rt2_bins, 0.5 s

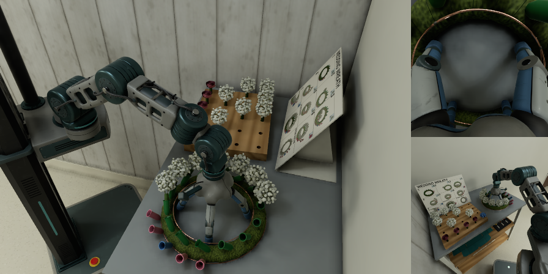R 293 -611 13, 1 1 -100, 65 76 1, 160, tips 0 -104 152, 101 0 154, 0 94 157, -96 0 155. Base. Camera -19 -1117 796, 38 66 -65, 86 -51 -2

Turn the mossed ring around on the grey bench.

0 128 128 128 128 128 1 0 128 127 127 128 128 128 128 128 128 128 128 128 128 128 128
